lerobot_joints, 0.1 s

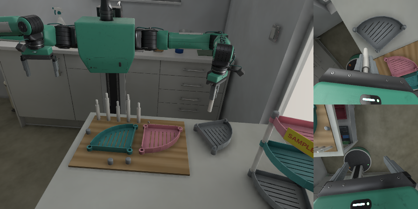R joints 112 59 -91 126 -71 97 -112, 434 -251 235, 0 0 -100, 0 -100 0, 110. L joints 106 79 -99 99 95 -96 66, 519 526 169, 0 -1 -100, 71 -70 1, 17. Torso joints 599. Base. Camera 1355 165 631, -85 10 -52, 9 99 5
{"right_j1.pos": 111.8, "right_j2.pos": 59.3, "right_j3.pos": -91.3, "right_j4.pos": 126.2, "right_j5.pos": -70.7, "right_j6.pos": 97.3, "right_j7.pos": -112.0, "right_grip.pos": 100, "left_j1.pos": 106.4, "left_j2.pos": 78.8, "left_j3.pos": -98.5, "left_j4.pos": 99.4, "left_j5.pos": 94.7, "left_j6.pos": -96.4, "left_j7.pos": 66.2, "left_grip.pos": 15, "t1.pos": 598.8, "forward.pos": 0.0, "left.pos": 0.0, "turn_left.pos": 0.0}

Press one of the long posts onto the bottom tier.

{"right_j1.pos": 112.0, "right_j2.pos": 59.3, "right_j3.pos": -91.2, "right_j4.pos": 126.1, "right_j5.pos": -70.4, "right_j6.pos": 97.5, "right_j7.pos": -112.0, "right_grip.pos": 100, "left_j1.pos": 110.7, "left_j2.pos": 80.1, "left_j3.pos": -103.8, "left_j4.pos": 93.5, "left_j5.pos": 93.8, "left_j6.pos": -96.0, "left_j7.pos": 67.6, "left_grip.pos": 0, "t1.pos": 596.4, "forward.pos": 0.1, "left.pos": 0.0, "turn_left.pos": 0.0}
